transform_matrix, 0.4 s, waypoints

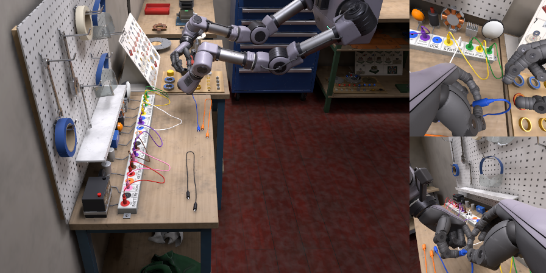R 692 -39 178, -18 68 -71, 87 44 21, 22, tips 15 28 124, 22 66 125, 5 66 125, -11 40 66, -27 38 59. L 675 3 118, -29 -72 -63, -86 -10 50, 1, tips 15 -35 108, 22 -56 109, 5 -45 62, -12 -43 55, -28 -40 51. Base. Camera 853 1713 1000, -12 -82 -56, -99 14 0
right matrix: -0.454 0.873 -0.180 0.692 0.581 0.443 0.682 -0.039 0.675 0.205 -0.709 0.178; gripper: 0.022; thumb: 0.015 0.028 0.124; index: 0.022 0.066 0.125; middle: 0.005 0.066 0.125; ring: -0.011 0.040 0.066; little: -0.027 0.038 0.059
left matrix: 0.419 -0.862 -0.286 0.675 -0.688 -0.095 -0.719 0.003 0.593 0.498 -0.633 0.118; gripper: 0.001; thumb: 0.015 -0.035 0.108; index: 0.022 -0.056 0.109; middle: 0.005 -0.045 0.062; ring: -0.012 -0.043 0.055; little: -0.028 -0.040 0.051
base: 0.000 0.000 0.000

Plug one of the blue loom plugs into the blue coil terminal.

right matrix: -0.452 0.873 -0.181 0.692 0.583 0.443 0.681 -0.039 0.675 0.203 -0.709 0.178; thumb: 0.015 0.027 0.124; middle: 0.005 0.065 0.125; little: -0.027 0.037 0.059
left matrix: 0.419 -0.861 -0.287 0.675 -0.684 -0.092 -0.723 0.004 0.596 0.500 -0.628 0.118; thumb: 0.016 -0.041 0.105; index: 0.021 -0.051 0.106; middle: 0.005 -0.046 0.062; little: -0.028 -0.040 0.050
